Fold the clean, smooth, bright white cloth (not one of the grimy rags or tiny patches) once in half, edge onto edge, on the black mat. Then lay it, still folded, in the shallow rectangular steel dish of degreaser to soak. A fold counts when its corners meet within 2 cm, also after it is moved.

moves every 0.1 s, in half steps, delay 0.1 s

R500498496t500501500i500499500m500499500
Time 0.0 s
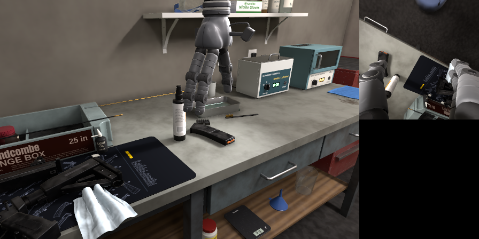C523 R516545385500600500444501417152t500408677i515590678m485590678e616425416

R483508490500502500500t500509500i500491500m500491500
R457524478500506500500t500512500i500488500m500488500
R436536470500508500500t500511499i500489499m500489499
R431540467500510500500t500508499i500490499m500490499
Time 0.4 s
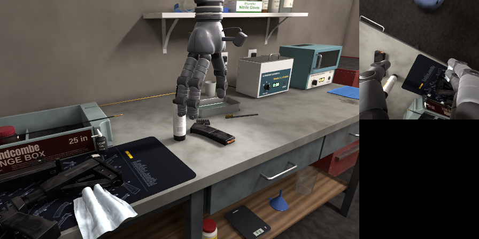C523 R508550382501600500442500419136t500420677i515578678m485578678e607429413

R433536468502510501500t500507500i500489500m500489500e431530467
R436536467502508501500t500506500i500488500m500488500
R436536467501508503500t500506500i500488500m500488500
R436538467501508503500t500507500i500488500m500488500
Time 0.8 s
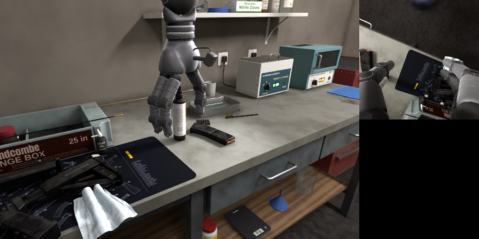C523 R493558376501600500436501423113t500428677i515564678m485564678e593436406

R434538469501510503500t500508500i500488500m500488500
R433538468501510503500t500509500i500488500m500488500e436540459
R433538468502508501500t500509500i500488500m500488500e435542453
R434536469502508501500t500509500i500488500m500488500e438544452
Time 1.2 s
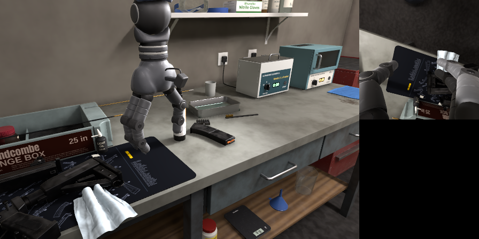C523 R479567370501600500431501428088t500439677i515549678m485549678e579444397

R436538467501510503500t500509500i500488500m500488500e439546451
R434536469501510503500t500509500i500488500m500488500
R434536469501508503500t500511500i500488500m500488500
R434538469502508501500t500512500i500495500m500495500
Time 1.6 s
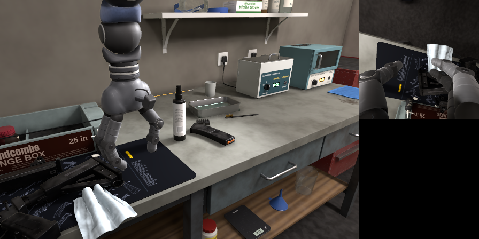C523 R464575363501600500426500433063t500450677i515535678m485535678e567453386

R434538469502508501500t500512500i500495500m500495500
R436538467501508503500t500512500i500498500m500498500
R452526475501506503500t500502500i500497500m500497500
R481510488t500508498i500492498m500492498
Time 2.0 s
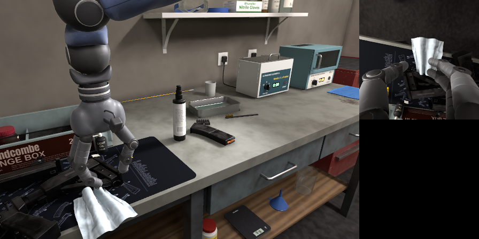C523 R451584357501600500423500437045t500463677i515531678m485531678e556463373

R498498499t500502500i500499500m500499500
Rt500509498i500496499m500496499
Rt500502501i500504501m500504501
R500498496500502500500
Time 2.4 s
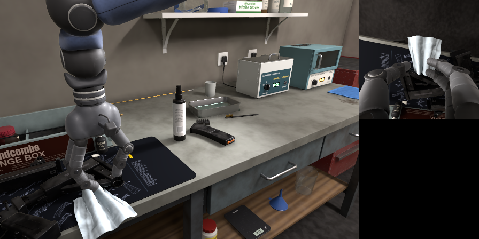C523 R451584357500600500422500437035t500469676i515527677m485527677e556463373

R499502494t500502501i500497501m500497501
R494512491499500502500t500511500i500490500m500490500
R491522488498500503500t500504499i500497499m500497499
R488526485498500503500t500511497i500492498m500492498e490524487
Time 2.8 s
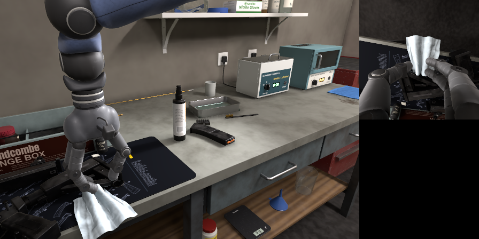C523 R449587356499600499422499437025t500476676i515523678m485523678e555466372

R488526485497500505500t500502500i500499500m500499500
R490526487t500507498i500494499m500494499
R493528489498500503500t500500502i500499501m500499501
R496528491t500503500i500497500m500497500
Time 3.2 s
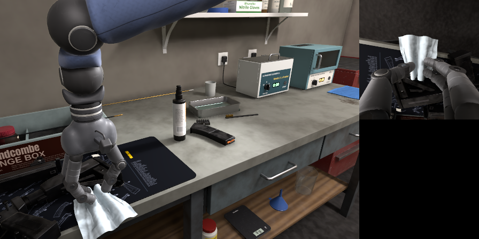C523 R447593354497600497422496437016t500481675i515519677m485519677e554470371

R499526497t500509497i500493498m500493498
R501526498t500502500i500499500m500499500
R502528497t500496502i500502501m500502501
R502526497
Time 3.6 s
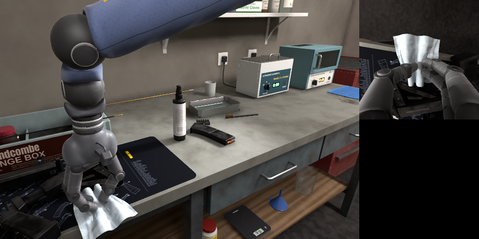C523 R447599354496600497422495437011t500483675i515517677m485517677e553474371

R501522498t500496501
R499516497
R499516497t500496502
Rt500495502
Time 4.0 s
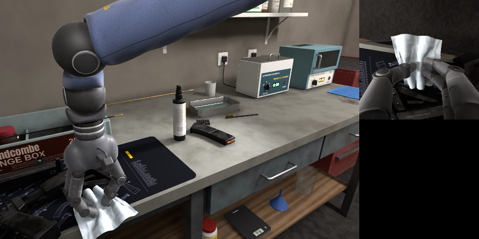C523 R447601354496600497422496438014t500483675i515519678m485519678e553476370

Rt500495503
Rt500494503
R499514497t500499503i500496501m500496501
R499510497t500500502
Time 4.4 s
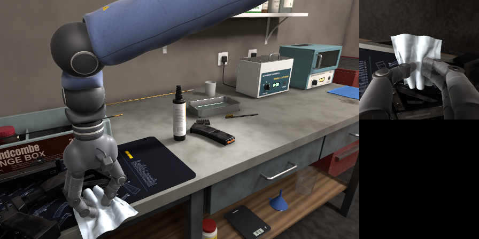C523 R447601354497600497422496438013t500482675i515518678m485518678e552476369

R501506498t500501502i500495500m500495500
Rt500497500i500494499m500493499
Ri500494499m500493499
Rt500496501i500495500m500494500
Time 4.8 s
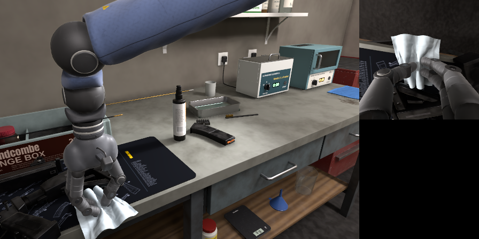C523 R446600354497600497422496438008t500482675i515512678m485513678e553476370

Ri500495500m500494500
Rt500497501i500495500m500499499
R503506499t500497501i500495500m500500499
Rt500498501i500499500m500498499
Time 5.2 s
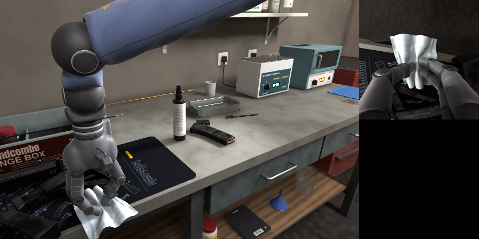C523 R446600353496600497422495438006t500481675i515507678m485511678e553476370

R503504499t500501500i500498498m500496499
Rt500504499i500496497m500494498
Rt500505499i500495498m500493498
hold
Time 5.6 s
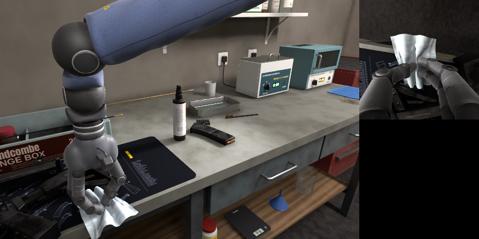C523 R447601354496600497422495438000t500484674i515504676m485506676e553476371

hold
Rt500503500i500498500
Rm500499500
R500500496t500503499i500498499
Rt500504499i500498499m500498500
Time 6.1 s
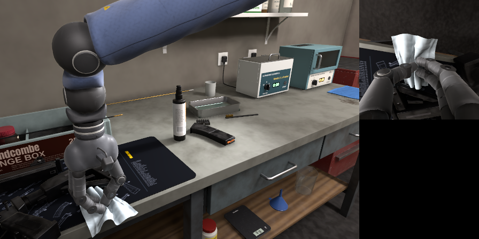C523 R447601354496600497422495438000t500485675i515502676m485502676e553476371

hold
Ri500498499
hold
R500496496
R499476494501500498500t500503500i500498500m500499500
R499454497502500497500t500502500i500499500
R501438498505498496500m500499500e491466476
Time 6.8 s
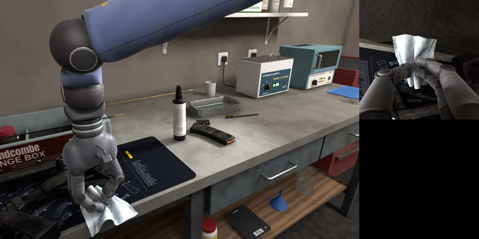C523 R446596354498600498422497437000t500486675i515502677m485503677e553473370

R503436502505496496500i500498500e492460474
R506432513502488497500
R508432529502480497500
R512436542501474498500
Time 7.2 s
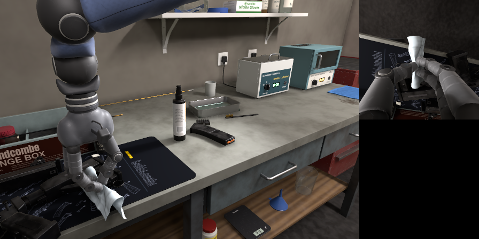C523 R447582358500600500428500431000t500485676i515502677m485503677e554462368

R515444549500468500500
R519460561500460500500
R520476566501452498500
R521490569501448498500e512506522
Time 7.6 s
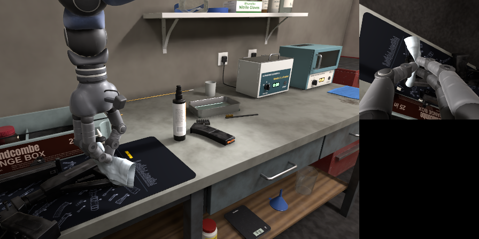C523 R451574370500600500451500413000t500485676i515502678m485503677e558454373

R520496571500448500500e513518529
R521498576500448500500e514520530
R520498574500446500500e511518523
R522498572503446499500e511518521
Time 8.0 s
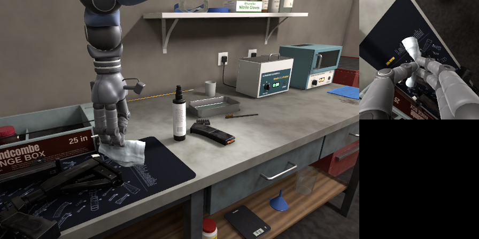C523 R455574387500600499488499401000t500485676i515502678m485503677e563455381

R522498572503448499500e510516518
R522500572503450499500e510518518
R522504567504454500500e510528522
R520510564506462501500e510530522
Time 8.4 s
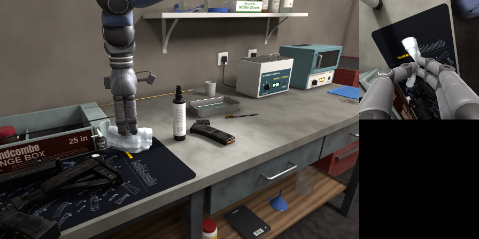C523 R459574403500600501525501403000t500485676i515502678m485503677e567457387

R517516560508472502500e511524521
R517520557510478504500e513530524
R516520550511482505500e511528523
R513514529508490502500e506522513
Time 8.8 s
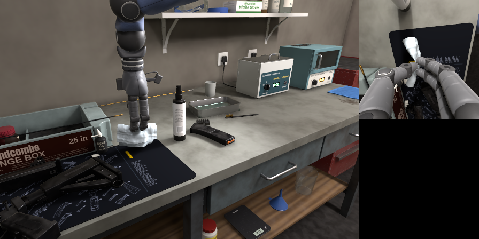C523 R462579416497600506542507410000t500485676i515502678m485503677e571461394

hold
hold
hold
hold
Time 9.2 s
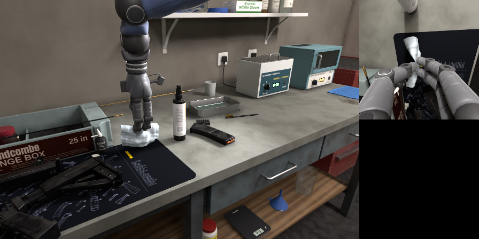C523 R463580417496600508543509410000t500485676i515502678m485502677e572461395

hold
R502496497
R503494495
hold
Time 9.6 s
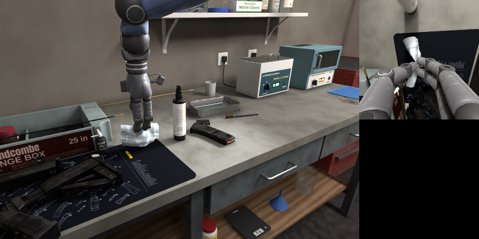C523 R463580417496600508543509410000t500485676i515502678m485502677e572461395

hold
hold
hold
R502522497
R503544495502500501500
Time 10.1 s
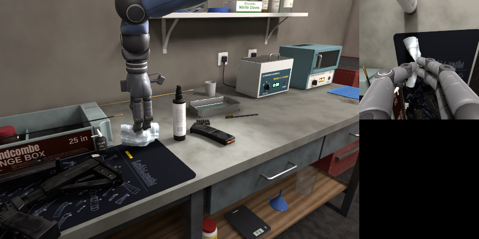C523 R463581417496600508543509410000t500485676i515502678m485502677e572462395

R507548485505500503500
R510534476509500505500
R518524464513500506500
R522518457515500507500
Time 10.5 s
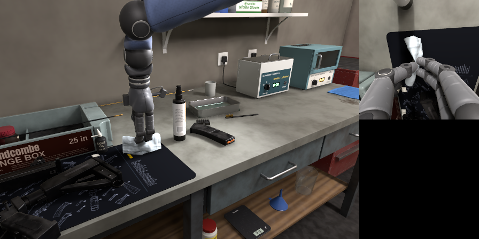C523 R465590413494599514543515411000t500485676i515502678m485502677e574464398

R522514453516500508500
R520516456518500509500
R519518458518500509500
R518520459516500508500e497514501
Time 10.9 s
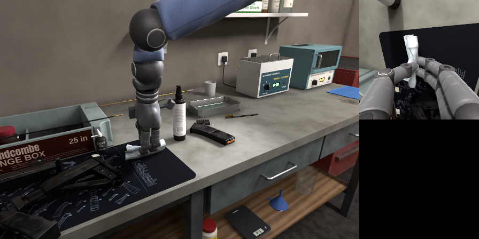C523 R469594404487596526541529414000t500485676i515502678m485502677e577462401

R515518464510500504500e500528504
R514516469e499536506
R514514473491500495500e501526506
R512508477485500493500
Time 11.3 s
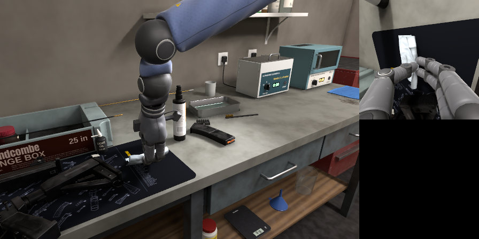C523 R472598398486595528541531414000t500485676i515502678m485502677e577467402

R507502485489500495500
hold
hold
hold
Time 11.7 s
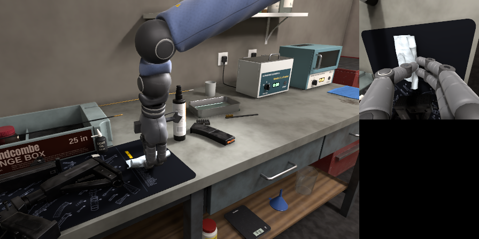C523 R473599396488597523542526413000t500485676i515502678m485502677e578467403

Rt500501500i500500499m500501500
Rt500498500i500508500m500508501
Rt500494501i500516501m500515501
Rt500493501i500517501m500516501
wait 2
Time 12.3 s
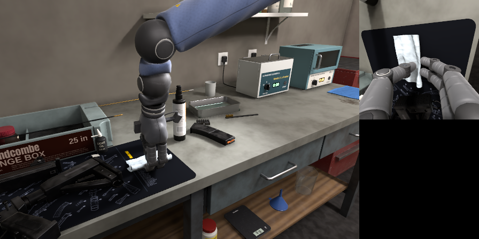C523 R473599396488597523542526413015t500480676i515517678m485517678e578467403

hold
hold
R503492495498500499500
R505482489495500497500
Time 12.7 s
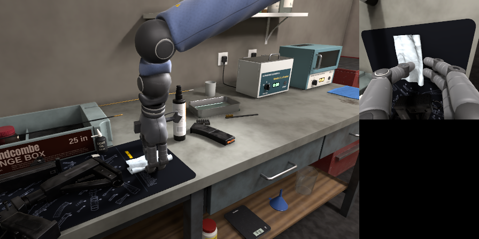C523 R473599396489597523542525413020t500478677i515520678m485520678e578467403

R506474487491500495500
R507472485489500495500
R505472489487500494500
R501470494484500492500
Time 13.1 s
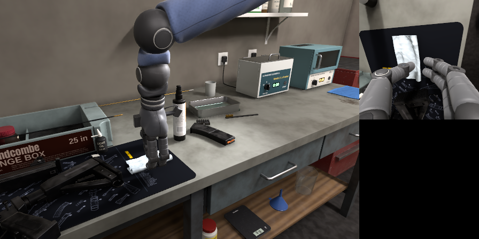C523 R474594393492599515543517411020t500478677i515520678m485520678e579465404

R497468501480500490500
R496468507479500489500
R497476505482500491500
R500486500
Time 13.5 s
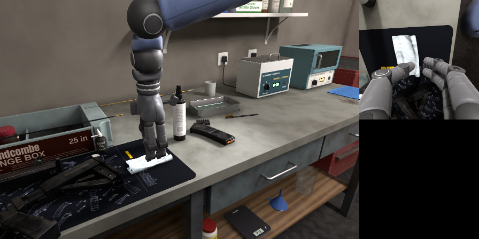C523 R474588394499600501543501410020t500478677i515520678m485520678e578465403

hold
hold
hold
R492506516507496504500
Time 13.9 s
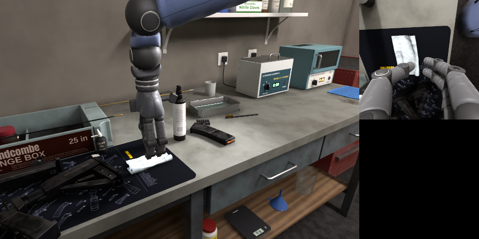C523 R474587394500600500543500410020t500478677i515520678m485520678e578465403

R482514536515492507500
R480518544518490509500
R481518542520490510500
R483520539517490510500
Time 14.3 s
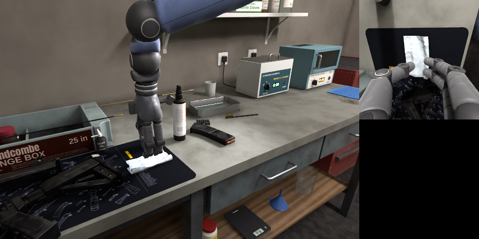C523 R469592403494599511549513414020t500478677i515520678m485520678e578466402

R487520532514492508500
R493522519509496505500
R497526505505498503500
R500526496e491522495
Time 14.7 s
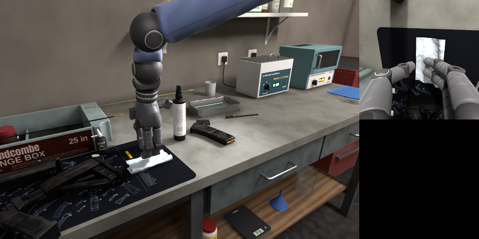C523 R467597408489598517552520417020t500478677i515520678m485520678e577469403

R504522493502498501500e490518494
R505510489502496501500e493512496
R506504483500494500500e498508499
R506502478500494500500m500503501e497508498
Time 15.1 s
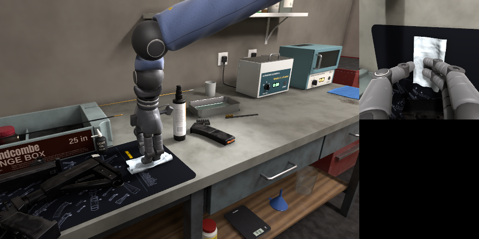C523 R468600407488598517554521418016t500478677i515517677m485517677e577470403

R506500478500494500500i500504502e495506497
R506496478500494500500i500505502m500505502e498502499
R506488483498496499500i500506502m500506502
R503476488497498498500i500506502m500505502
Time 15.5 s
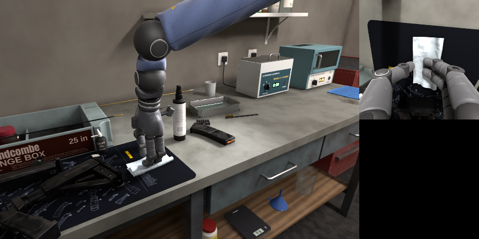C523 R469599403488598517557520420020t500478677i515520678m485520678e578468403

R502464492495498497500i500502501m500502501
R509464485490500494500i500499500m500499500
R517470475486500489500i500498499m500498499
R523478463481500486500
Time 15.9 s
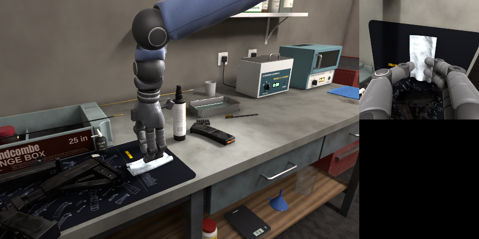C523 R471593400493599510558512420021t500478677i515522679m485522679e579465403

R523482458479500485500
R517490473486500489500
hold
hold
